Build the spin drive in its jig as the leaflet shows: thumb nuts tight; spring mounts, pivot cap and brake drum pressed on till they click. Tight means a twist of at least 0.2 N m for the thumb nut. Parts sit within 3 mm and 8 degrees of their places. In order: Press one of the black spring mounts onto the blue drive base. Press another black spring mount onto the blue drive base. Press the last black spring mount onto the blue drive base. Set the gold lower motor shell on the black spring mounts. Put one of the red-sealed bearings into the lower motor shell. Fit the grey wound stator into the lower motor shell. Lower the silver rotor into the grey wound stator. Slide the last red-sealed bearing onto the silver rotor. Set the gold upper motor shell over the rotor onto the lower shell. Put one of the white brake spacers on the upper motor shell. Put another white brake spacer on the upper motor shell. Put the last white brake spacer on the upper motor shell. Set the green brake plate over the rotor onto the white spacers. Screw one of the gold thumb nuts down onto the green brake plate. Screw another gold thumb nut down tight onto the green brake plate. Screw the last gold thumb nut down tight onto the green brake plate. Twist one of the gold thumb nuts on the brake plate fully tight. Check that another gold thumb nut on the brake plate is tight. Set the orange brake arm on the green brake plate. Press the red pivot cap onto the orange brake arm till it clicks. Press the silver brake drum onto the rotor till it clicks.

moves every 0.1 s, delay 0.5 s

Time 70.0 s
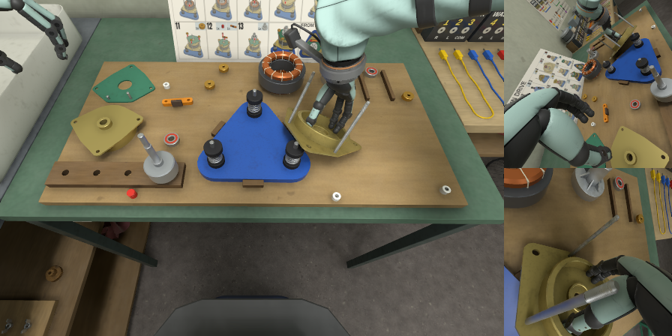C560 R535592325469586460579546540069t514504606i521586605m506585607e582507291 L427553325501600500418500443045t513490604i520432605m506432605e376516248 E500546

Ri500503499
Rt506455477i500503499
hold
Ri500504499
Rm494537483
Rt506455476i500504498
Ri500505498
hold
Ri501506498
Ri501507497
hold
Rt506456477i501507497
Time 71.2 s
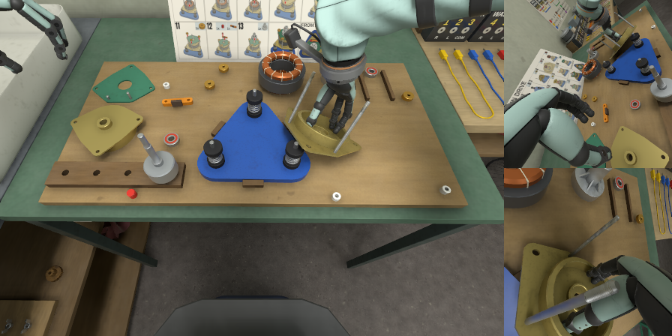C560 R535592325469587460579546540070t514503607i520587605m505585607e582507291 L427553325501600500418500443045t513490604i520432605m506432605e375516248 E500546

Ri501508497
hold
R501497497500501502500t506456478i501509497m495537483
R501492497501501501500
R500486497505500497500t506456478i501509496
R498482496509500493500m496536483
R497480495510500491500t505457479i502510496
R497480495511500490500m497536483
R498482496512500490500t504457479i502511495
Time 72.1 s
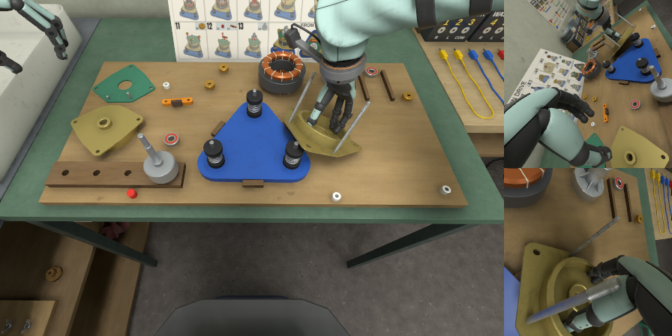C560 R535591325469587461579546540070t515504607i520587605m505585607e582507291 L427553325501600500418500443045t513490604i520432605m506432605e375516248 E500546

R498482496512500490500t504458479
R499483496511500490500t504458480i501511495
R498483496511500490500t503458480i501512495
R499486496509500492500
R499489497506500494500m497535483
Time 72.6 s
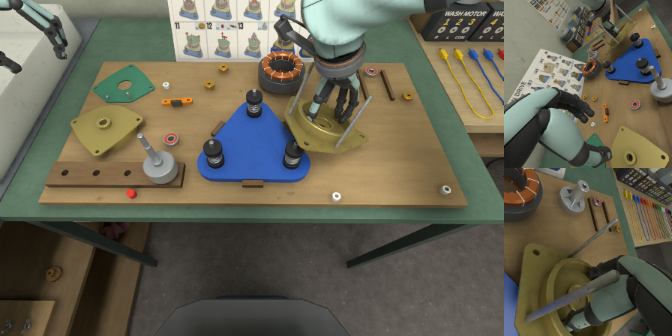C560 R535583324481595475584528546071t516503607i520587605m505586607e577497287 L427553325501600500418500443045t513490604i520432605m506432605e375516248 E500546

R500494498503500497500t503458480i501512494
Ri501513494
hold
Ri501512495
Rt502458480i501512495m498535484
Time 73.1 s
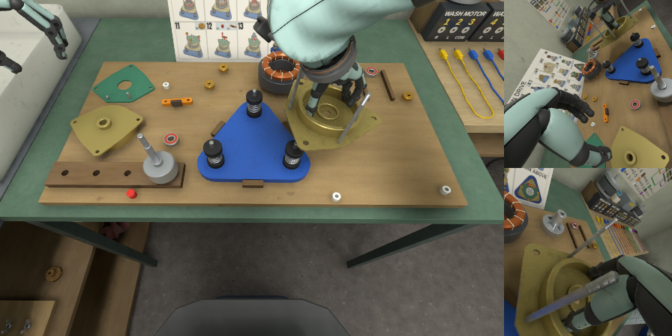C560 R534575323499600496587503549071t515504607i520588605m505586606e566488281 L427553325501600500418500443045t513490604i520432605m506432605e375516248 E500546

hold
Rt502457479
Rt502457479i501512494
Rt501457479
Ri501511495
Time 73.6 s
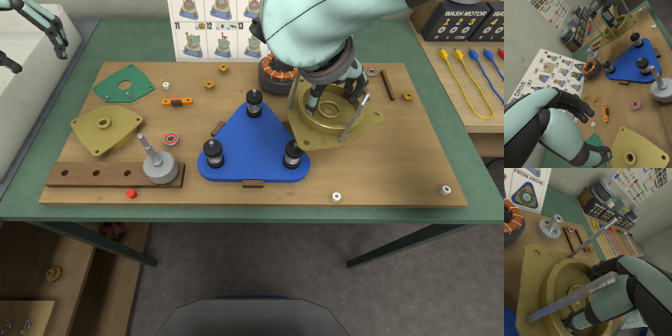C560 R534575323502600499587499549071t515504607i520588604m505587606e564487281 L427553325501600500418500443045t513490604i520432605m506432605e375516248 E500546

Ri501510496
Rt502457479i501508497
Ri500506498
Ri500504499
Ri500502500
Rt502457478i500501500
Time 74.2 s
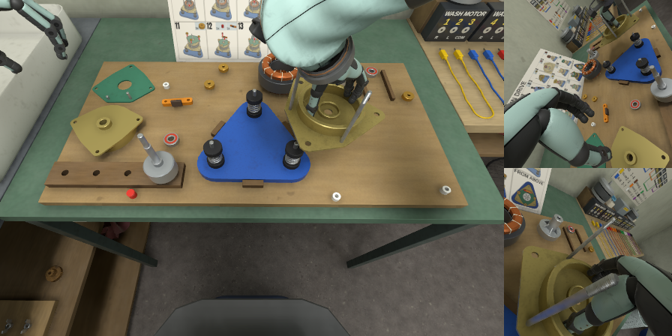C560 R534575323502600498587499549071t513504607i520588603m505587606e564487281 L427553325501600500418500443045t513490604i520432605m506432605e375516248 E500546

Ri500499500
Ri500498500m498536483
Rt504459479i500498501
Ri500497501
Ri500500501m499538483
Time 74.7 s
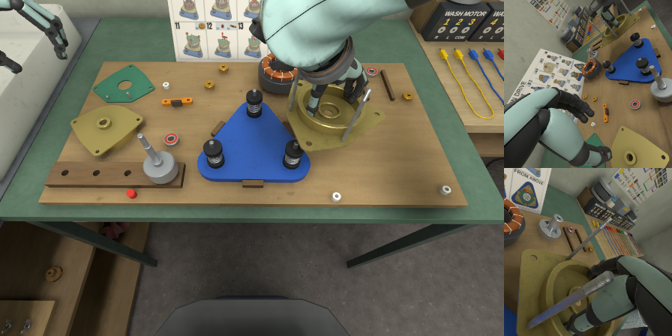C560 R534575323502600498587499549071t511503606i520587604m505586606e564487281 L427553325501600500418500443045t513490604i520432605m506432605e375516248 E500546

Rt505461479i500503500
Ri501505499
Ri501506498
Rt505461479i501507498
Rt506461479i501508498
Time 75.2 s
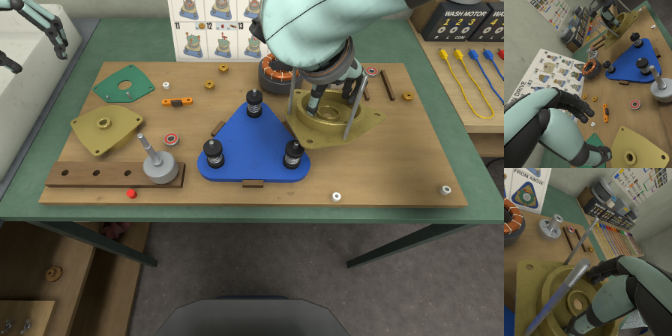C560 R534575323502600498587499549071t510500606i519583605m505584606e564487281 L427553325501600500418500443045t513490604i520432605m506432605e375516248 E500546

Ri501509497
Ri501510496
Ri501511496
Ri501512495
Ri501513495
Ri501514494
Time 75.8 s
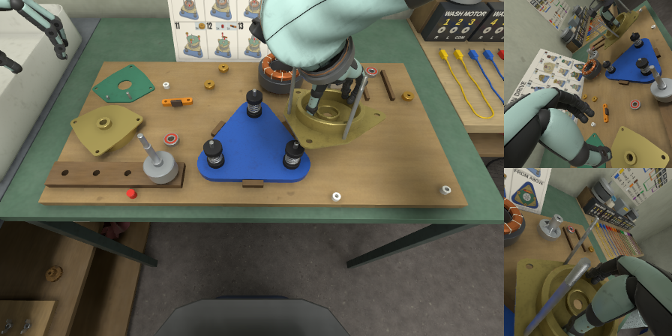C560 R534575323502600499587499549071t511500606i520584606m505584606e564487281 L427553325501600500418500443045t513490604i520432605m506432605e375516248 E500546

Ri501514494
Ri501515494
Ri501515493m498537484
Ri501516493
Rt504459479
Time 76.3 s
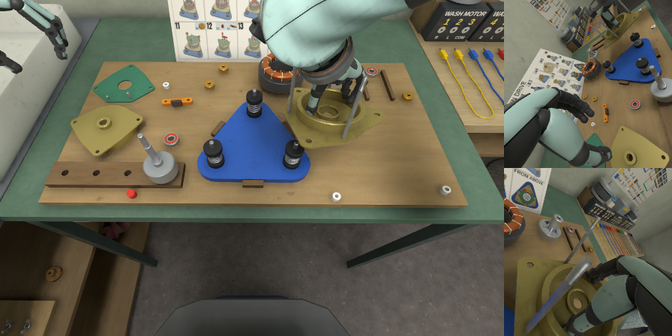C560 R534575323502600498587499549071t512500606i520584606m506584606e564487281 L427553325501600500418500443045t513490604i520432605m506432605e375516248 E500546

Ri501517492
hold
Ri501517492
Rt503457478i502517491
hold
Ri502517491
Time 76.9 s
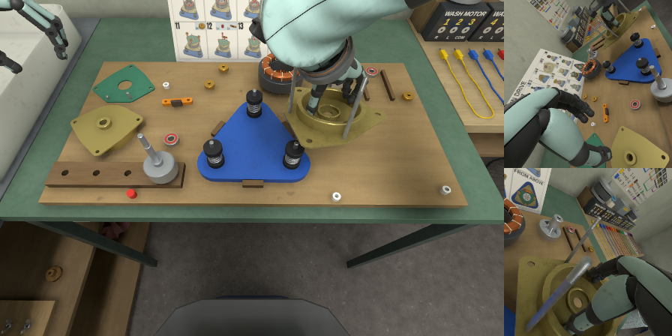C560 R534575323502600498587499549071t512502606i520586605m506586606e564487281 L427553325501600500418500443045t513490604i520432605m506432605e375516248 E500546

Ri502517491m497535484
R501497499501499500500i502517491
R499496498501496500500i502518490
R496495498500491500500i502518490
R493495498500486499500i502518490
R490495498501482499500t502457478i502518490
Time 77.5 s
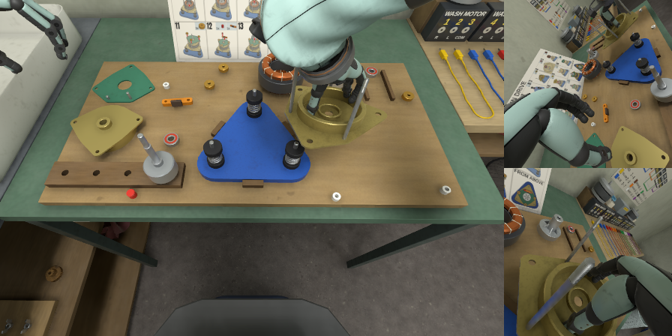C560 R534575323502600498587499549071t512504607i520587605m506587606e564487281 L427553325501600500418500443045t513490604i520432605m506432605e375516248 E500546

R486494497501478500500i502518490
R484494497501476500500i503518490
R484495497501475500500i503518490
R483496497501475500500i503518489
R482496497501475500500t503456477
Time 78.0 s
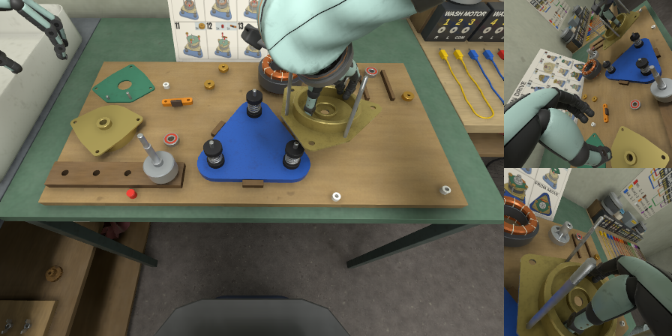C560 R531574323503600500578498563071t512504607i520588605m505588606e566487280 L427553325501600500418500443045t513490604i520432605m506432605e375516248 E500546

R482496497501475500500
R483497497501475501500t501456478
R483498497501475501500t500456478i503518489
R483499498501475501500t499457479m497533484
R483499497501475501500
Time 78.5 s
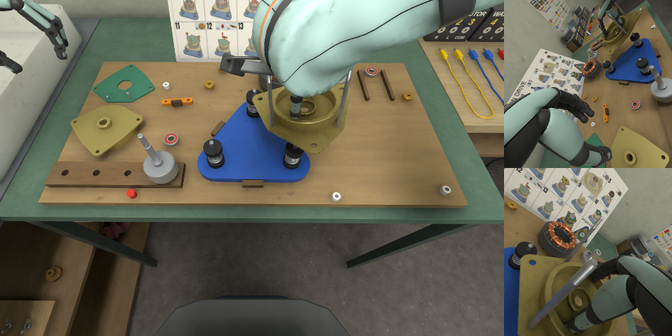C560 R521572322503600503541496591071t511504607i520588605m506588606e571489281 L427553325501600500418500443045t513490604i520432605m506432605e375516248 E500546

R485499497501475501500t502456479
R487500498501476501500t503456478i504518489
R489501498501478501500t504456478i504518489
R492501498501481501500t504456478i504518489
R495500498500486501500t505456479i504518490
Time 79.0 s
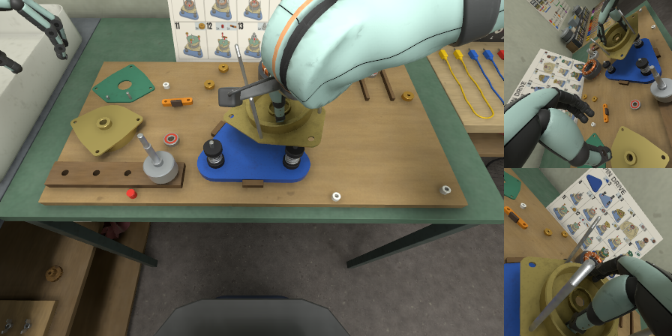C560 R511572321501600506494495600071t509505607i519589604m505589606e578495285 L427553325501600500418500443045t513490604i520432605m506432605e375516248 E500546

R497499499500491501500t505456479
Rt506456479m497531484
Rt506456480i504517490
Rm496531485
Rt506456479i504516490
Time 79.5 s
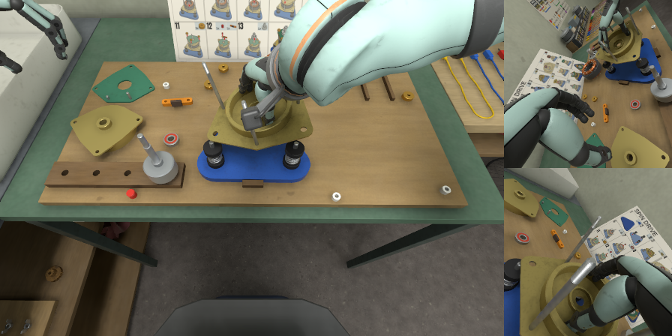C560 R504574321498600507454493589071t510505607i520589604m506589606e584503287 L427553325501600500418500443045t513490604i520432605m506432605e375516248 E500546

Rt505456480
hold
R501498498500499502500i504516491
R502499498498499505500t504456480i504515491
R503501498496499509500i504515491
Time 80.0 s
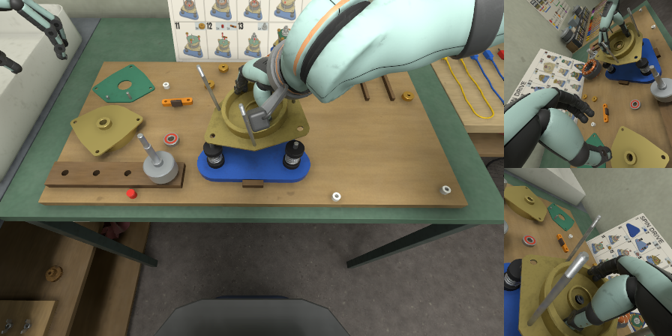C560 R503574321497600507450493586071t514506607i520590604m506590605e586504288 L427553325501600500418500443045t513490604i520432605m506432605e375516248 E500546

R503502498495499512500t503456480i504515491
R504502498496499512500i504515491m495530486
R503503499498500507500t503457480i504514491
R501503499t503457481
Ri504514492
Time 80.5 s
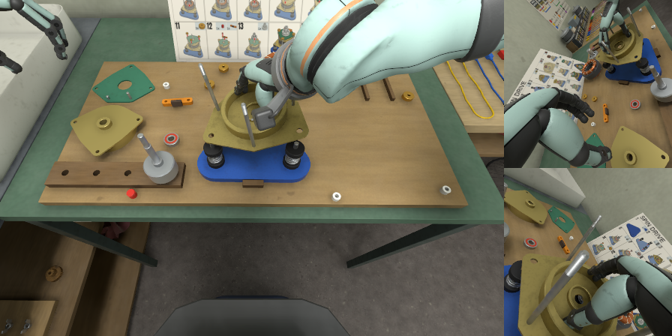C560 R504575320492600504449492586071t514506607i520590604m506590605e588506288 L427553325501600500418500443045t513490604i520432605m506432605e375516248 E500546

R500498498m495530487
hold
Rt504458481
hold
R501499499i505514492
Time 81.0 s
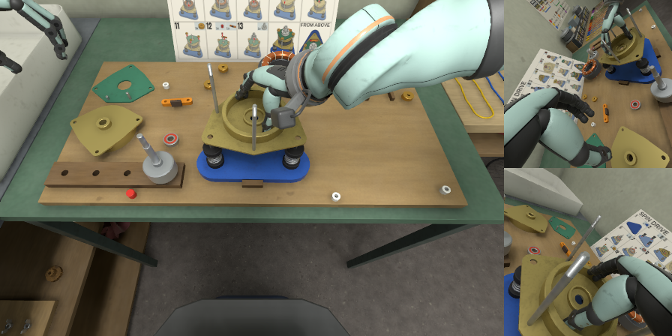C560 R504577320479598499450490586071t513506607i520590604m506590605e595513288 L427553325501600500418500443045t513490604i520432605m506432605e375516248 E500546

R501502499t503458481i505514492
R501505499i505514492
R501506499m494531486
R501506499
R500507499
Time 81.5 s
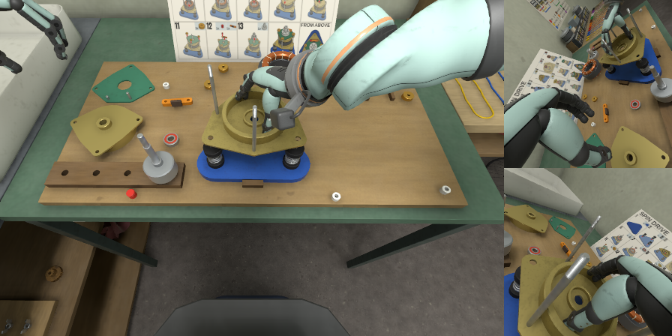C560 R504577320479598499450490586071t513506607i520589604m506589605e595513288 L427553325501600500418500443045t513490604i520432605m506432605e375516248 E500546

R500505499
R501501499t503459481
Rt503459482
hold
hold
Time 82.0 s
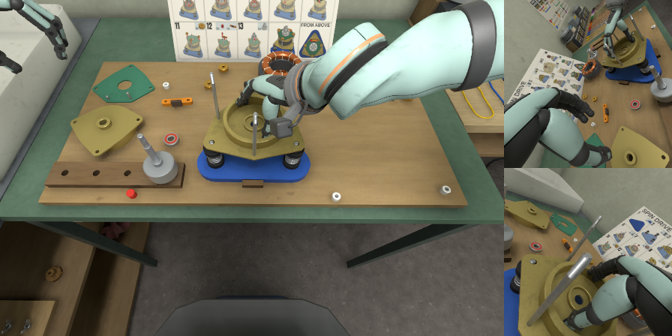C560 R504582320479598499450490586071t513506607i520590604m506589605e595516289 L427553325501600500418500443045t513490604i520432605m506432605e375516248 E500546

Rt501480494i502502499m498509497
Rt500494497i500492501m499494500
R501498498t500499497i500489501m500489500
Rt499501498i500489500m500488500
Rt499497499m500489500
Rt499498500i500500499m500495500
Rt499498500i499500500m500499500
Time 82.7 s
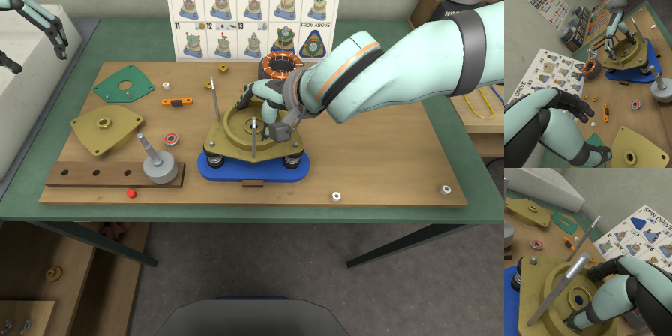C560 R504583320479598499450489586071t513506607i520589604m506589605e594517290 L427553325501600500418500443045t513490604i520432605m506432605e375516248 E500546

Rt500513498i499493500m500494499
Rt501524496i499486500m500488498
Rt500496499i501499500m500499500
Rm500504501
Rt499483501i501506500
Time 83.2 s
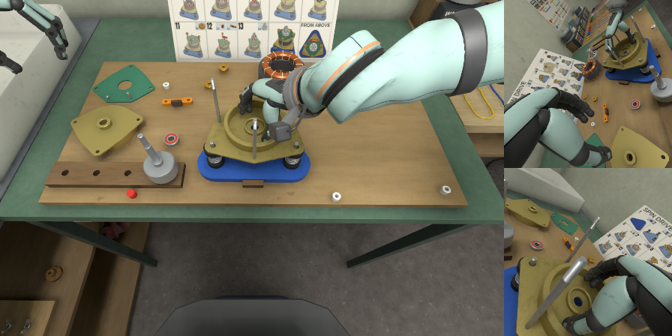C560 R504583320479598499450490586056t513507605i520577605m505575605e595517290 L427553325501600500418500443045t513490604i520432605m506432605e375516248 E500546

hold
hold
R501491499t500496500 L505503499t500497500i500503500m500503500
R501483498t500495500 L510509499501501501500t500493500
R501473498t500498500 L515516499t500498500i500502500m500501500
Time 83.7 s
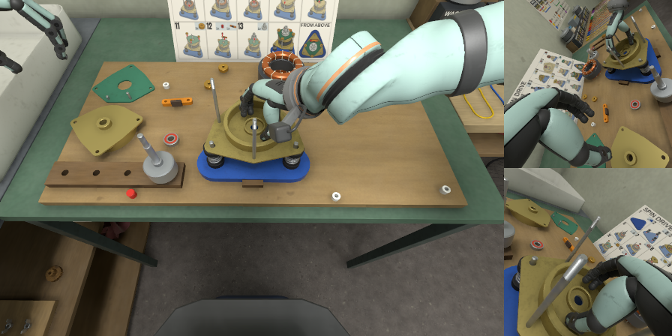C560 R504583320479598499450490586050t513510604i520572606m505572605e594517290 L427553325501600500418500443045t513490604i520432605m506432605e375516248 E500546

R501465499 L519523500500501500500t500494500i500503500m500503500e504500512
R501460500t500501500 L524530500500502500500t500501500i500501500m500501500e506499516
R503459499500499500500 L528534500500503500500
R512465499500498499500 L529536500i500499500
R524473500500496498500 L530537501501502500500
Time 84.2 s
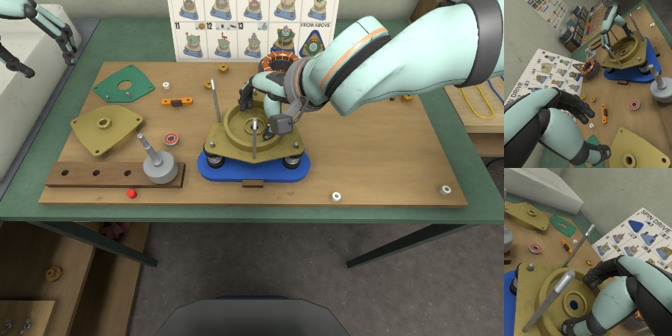C560 R504578320479598499450490586056t513504604i520573605m505573605e595515289 L430557325500600501417500444039t513486604i520434605m506434605e375516249 E500546

R537483502500494497500 L530537501501503500500
R547491502500493496500 L529536500
R551495502500492496500e532511474 L526531500501502500500e514506526
R551496502501492495500e529510473 L522526499501502500500
R551496502501492495500 L516519499
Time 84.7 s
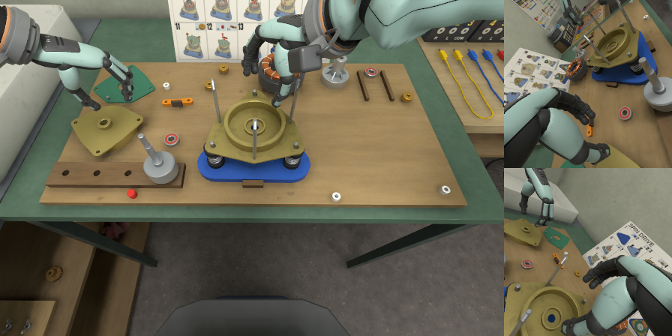C560 R507559320480598499448490585056t513505604i520573605m505573605e598504281 L444576326500600500415500447038t513486604i520435605m506435605e379517258 E500546

R551497501500492495500 L510512499
R551497501500492495500 L504506499500501500500
R550497502501492495500
R550497502501492495500
R550498502501492495500 L500498499
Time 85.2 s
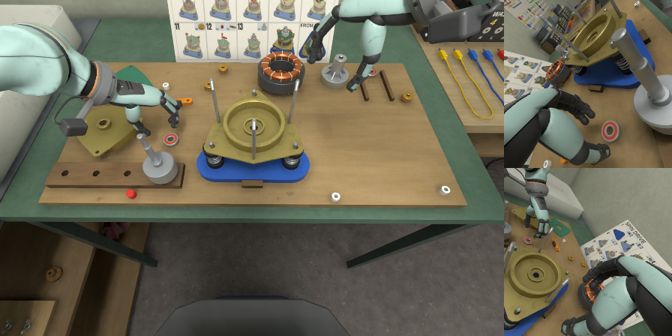C560 R533555322487599498436493576056t513505604i520573605m505573605e614508267 L457593327499600500413499451039t513486604i520435605m506435605e385520271 E500546

R545498502501493496500
R539498501501494496500
R529498501500496497500
R518498500500497498500
R509499499
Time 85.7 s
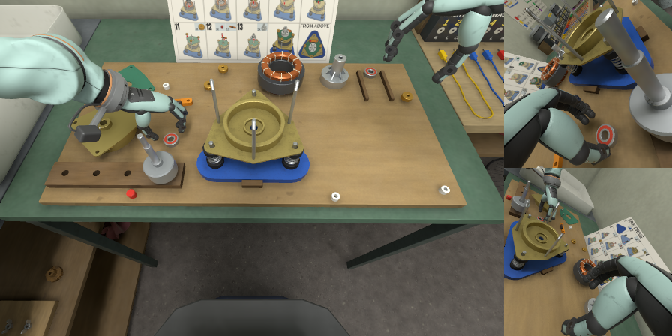C560 R561554323495600499424497565056t513505604i520573605m505573605e625515253 L459596327499600500413500451039t513486604i520435605m506435605e387522274 E500546

hold
hold
hold
hold
hold
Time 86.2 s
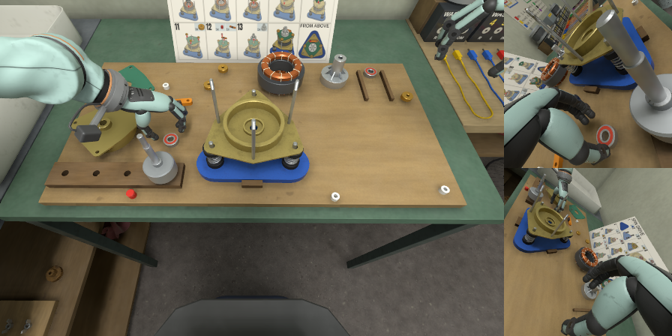C560 R577553324499600500418499558056t513505604i520573605m505573605e628517247 L459596327499600500413499451039t513486604i520435605m506435605e386522274 E500546

R499498500 L499499499
R498498500
hold
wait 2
L500504498500499499500
L500510498
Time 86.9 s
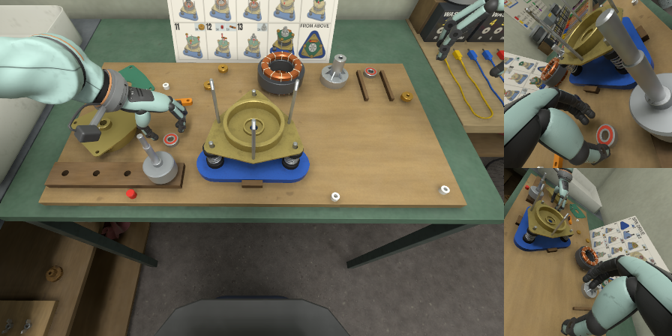C560 R577553324500600500419500558056t513505604i520573605m505573605e628517247 L458596327499600500413499451039t513486604i520435605m506435605e386522274 E500546

L500514499
L500514499
L500509498
hold
L500502499
hold
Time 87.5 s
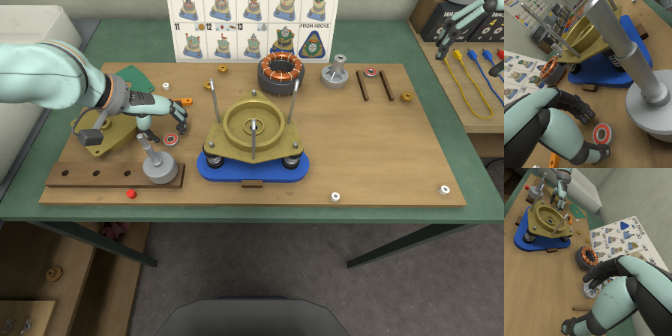C560 R577553324500600500419500558056t513505604i520573605m505573605e628517247 L458599327500600500413500451039t513486604i520435605m506435605e386523274 E500546

hold
L500500499i501499500
L500498499t500497500i501502500m500502500
Lt500495500i500504500m500504500
R500498498 Li500505500m500504500
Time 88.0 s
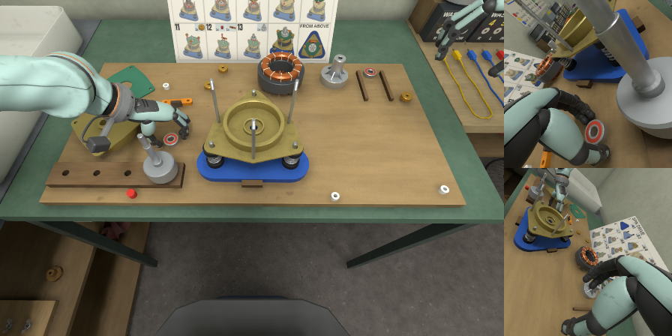C560 R577554325499600500419500558056t513505604i520573605m505573605e628517247 L459602327500600500413500450039t512487604i520435605m506435605e387525276 E500546

L500498498t500495500i500505500m500504500
Lt500496500i500505500m500504500
Lt500496500i500505500m500504500
Lt500501500i500499500m500504500
Lt500496500i500501500m500501500
Lt501491498i499503499m499502499
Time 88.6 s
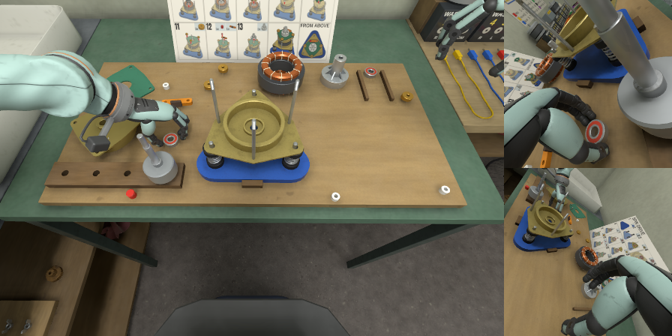C560 R577553324500600500419500558056t513505604i520573605m505573605e628517247 L459602327500600500413500451033t513484604i520439605m506438605e387525275 E500546

Lt501487497i499506498m499503498
Lt501491498i499504499m500503499
Lt500490498i499506499m500505499
Lm500506499
hold
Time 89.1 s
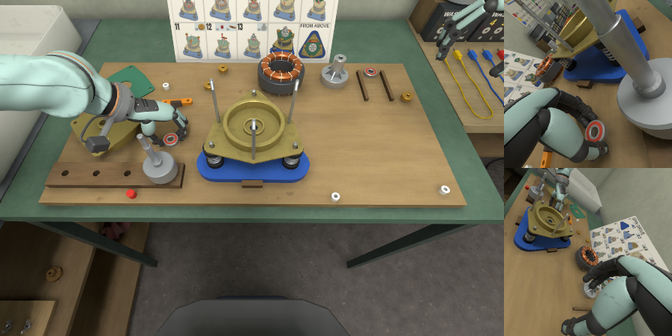C560 R577553324500600500419500558056t513505604i520573605m505573605e628517247 L459602327500600500413500451028t512483605i520441605m506442605e387525275 E500546

Lt501490498
L499497499t501489498
L499491499i500506499
L500484499
L501473498500499500500t501488497m500506498
L501463498500498500500
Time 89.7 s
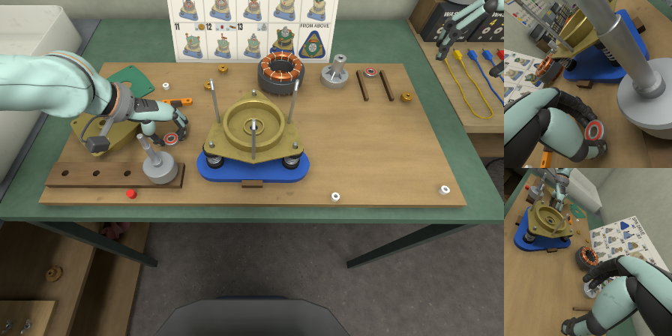C560 R577553324500600500419500558056t513505604i520573605m505573605e628517247 L459602327500600500413500451026t512480604i520442605m505442605e387525275 E500546

L502455498500498500500t501487497i499506498e500482491
L504451498500498500500t501486497i499507498m500507498e502479491
L507449498500498500500
L511450498500498500500
L518452498500497500500
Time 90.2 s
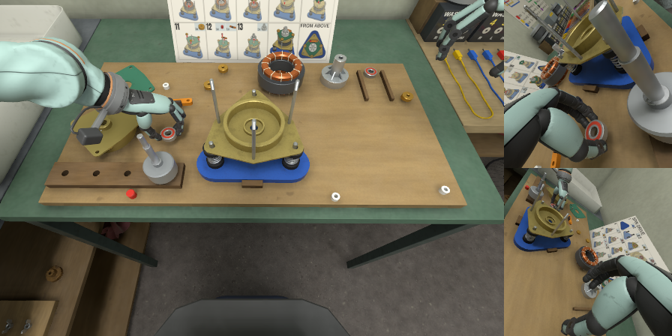C560 R577553324500600500419500558056t513505604i520573605m505573605e628517246 L459595326500600500413500450025t512480604i520443606m505442605e386522273 E500546

L526457496500497500500
L536470495500497500500
L545483495500496500500e531479519
L549492495500495499500e537479520
L550497494500496499500e541481520
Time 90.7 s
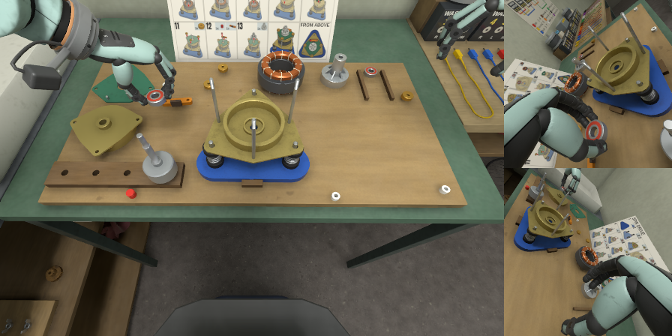C560 R577553324500600500419500558056t513505604i520573605m505573605e628517247 L462569326500600501416501446025t512480604i521443605m506442605e386511268 E500546

L549502494500496500500
L544505494501496499500
L528515495
L513524497500499499500
L503529499
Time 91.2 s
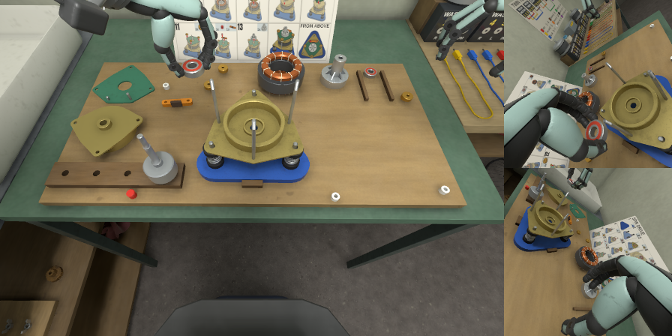C560 R577553324500600500419500558056t513505604i520573605m505573605e628517247 L483555324500600500420500440025t512480604i521443605m506442605e400500275 E500546

L499531499
L499530499
L499529499
L499523498
L499517498e504509507
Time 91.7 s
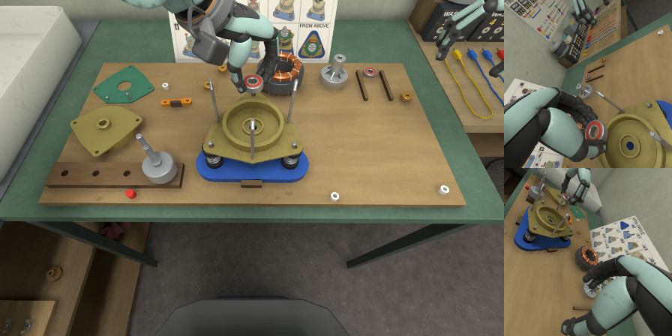C560 R577554324499600500419500558056t513505604i520573605m505573605e628517247 L502562322500600500423500436025t512480604i521443605m506442605e417496283 E500546

L499508499e504504504
L499501499t502486496m499507497
hold
hold
hold
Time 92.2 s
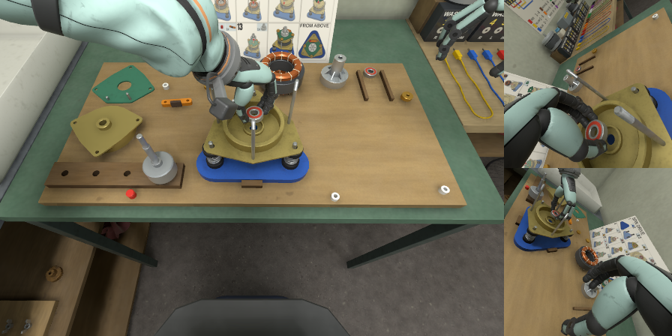C560 R577554324499600500419500558056t513505604i520573605m505573605e628517246 L502578322500600500423500436025t512480604i521443605m506442605e420502288 E500546

hold
hold
L498498499
hold
L499499499
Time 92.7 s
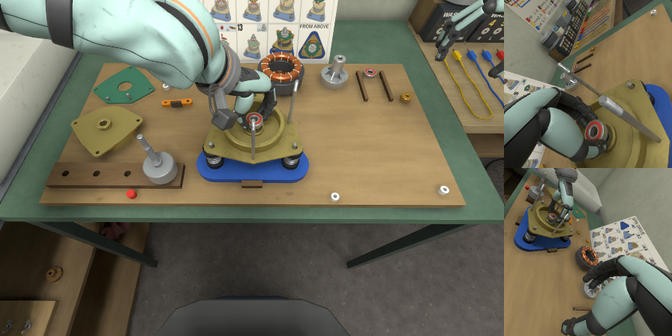C560 R577554324499600500419500558056t513505604i520573605m505573605e628517247 L502581322500600500423500436025t513480604i521443605m505442605e421503289 E500546

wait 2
L499503498
L499506498
L499506498
L499504498
L499502499
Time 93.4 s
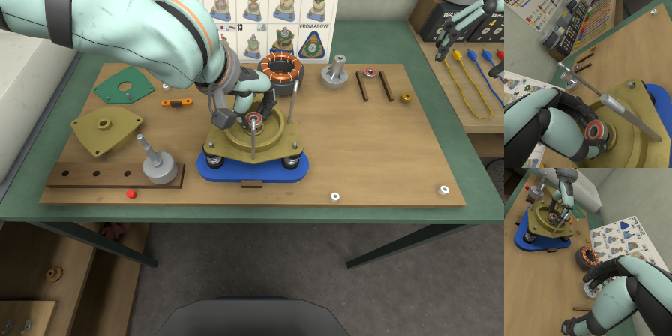C560 R577554324499600500419500558056t513505604i520573605m505573605e628517247 L502581322500600500423500436025t513480604i521443605m505442605e420503289 E500546

hold
hold
hold
Lt500493499i499503500m500503500
Lt500499500i500499500m500500501
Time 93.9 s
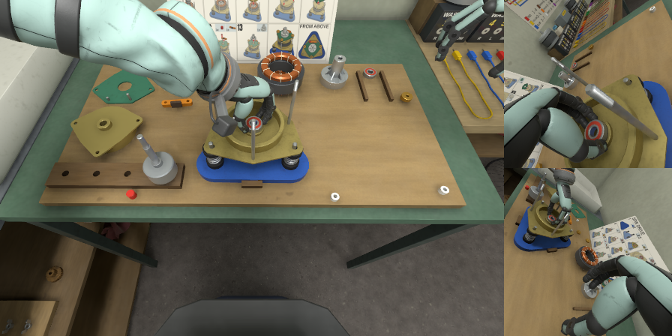C560 R577554324499600500419500558056t513505604i520573605m505573605e628517247 L502584322500600500423501436025t513480604i521443605m505442604e421505290 E500546

Lt500501500m500499500
Lt500501500i500498500m500498500
Lt500501500i500498500m500497500
Lt500502500i500497500m500496501
Lt500504500i500493500m500492502
Lt500504500i500493500m500490502
Lt500502500i500496500m501489502
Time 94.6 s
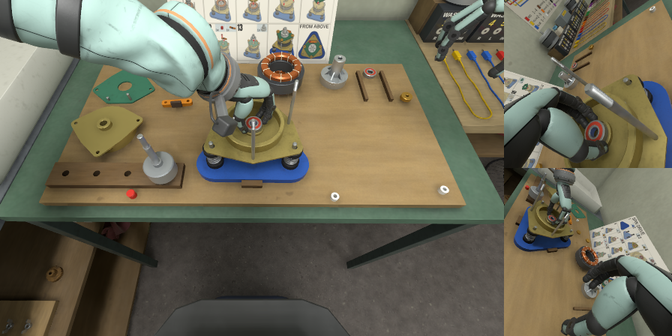C560 R577554324499600500419500558056t513505604i520573605m505573605e628517247 L502584322501600500423501436027t513482605i520442605m505442604e421505291 E500546

Lm501495501
Lm500501500
Lm500503500
hold
hold
